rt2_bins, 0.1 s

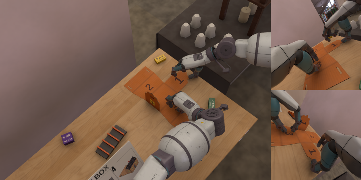R 712 -501 22, 29 19 -94, 80 50 34, 37, tips 23 18 142, 23 97 143, 9 54 93. L 660 -337 29, 38 -10 -92, -89 24 -39, 15, tips 22 -41 153, 30 -76 155, 6 -77 154. Base. Camera 435 213 1192, 32 -40 -86, -85 -51 -8

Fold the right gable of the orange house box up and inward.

0 129 129 128 128 128 128 175 128 128 128 128 128 128 128 128 128 128 128 128 128 128 128 175 128 128 128 128 128 128 128 128 128 128 128 128
